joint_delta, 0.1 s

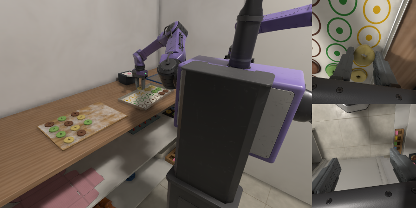R joints 144 8 69 100 116 90 -132, 355 56 267, 0 0 -100, 0 100 0, 94. L joints 121 18 -59 86 69 -67 -62, 361 648 58, 0 0 -100, -6 100 0, 38. Torso joints 692. Base. Camera -547 -98 534, 74 50 -46, 57 -82 2

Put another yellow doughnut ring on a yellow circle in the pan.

R500500500501500499501500 L477515522428492479529499 B500500500
